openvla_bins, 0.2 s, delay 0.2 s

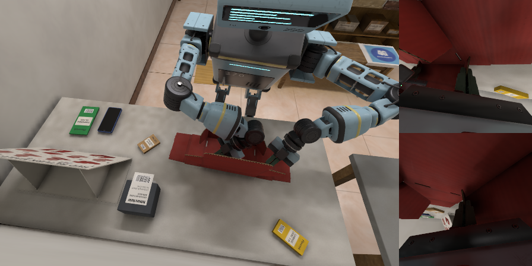R 59 108 782, -67 53 52, 45 84 -29, 3. L 274 138 765, -54 70 47, 69 69 -24, 3. Base. Camera 770, 1 -53 -85

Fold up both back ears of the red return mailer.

120 121 130 125 112 81 8 126 127 128 127 125 118 8 128 128 128
